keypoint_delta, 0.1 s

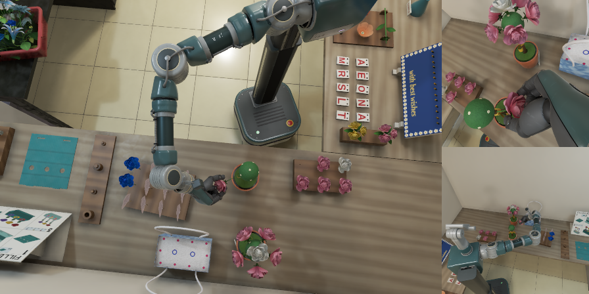R 3 960 95, 67 59 46, 19 46 -87, 14, tips 15 26 124, 15 64 125, 7 44 68, -10 42 60, -21 41 54. Base. Camera 1238, 0 97 22, 100 0 0

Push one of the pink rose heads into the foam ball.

R514501508503508485498496508t501504499i500495499m500500500r500500500l500500499 B500500500
